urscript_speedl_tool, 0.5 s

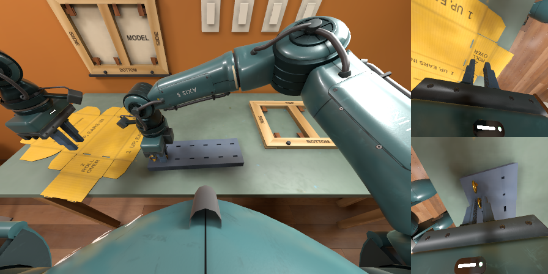R -137 374 261, 0 100 -1, -4 1 100, 13. L -375 298 256, 0 100 1, 5 1 -100, 20. Base. Head 0 47. Camera 1217, 0 73 68, 100 0 0

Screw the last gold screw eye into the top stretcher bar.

speedl(in_tool([0.000, 0.000, 0.000, 0.00, 0.00, 0.00]), a=5) # right
rq_move(255) # right
speedl(in_tool([0.000, 0.000, 0.000, 0.00, 0.00, 0.00]), a=5) # left
rq_move(208) # left
set_base([0.000, 0.000, 0.000])
set_head([0.00, 0.00])
